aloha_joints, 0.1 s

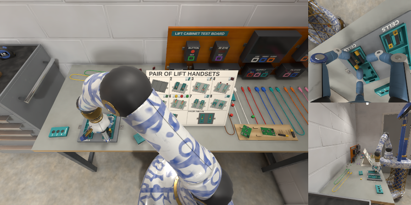R joints -58 39 -1 102 3 40 24, 317 397 33, -2 0 -100, 86 51 -1, 44, tips 0 -33 134, 22 13 131, -27 17 133. Torso joints 514. Base. Camera 12 151 727, 58 0 -82, 0 -100 0
[-1.006, 0.684, -0.022, 1.772, 0.047, 0.692, 0.422, 0.31, 0.000, -0.033, 0.134, 0.022, 0.013, 0.131, -0.027, 0.017, 0.133, 0.514, 0.000, 0.000, 0.000]

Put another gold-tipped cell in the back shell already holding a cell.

[-1.005, 0.692, -0.022, 1.771, 0.048, 0.683, 0.422, 0.20, 0.000, -0.028, 0.132, 0.022, 0.012, 0.131, -0.023, 0.010, 0.130, 0.514, 0.000, 0.000, 0.000]
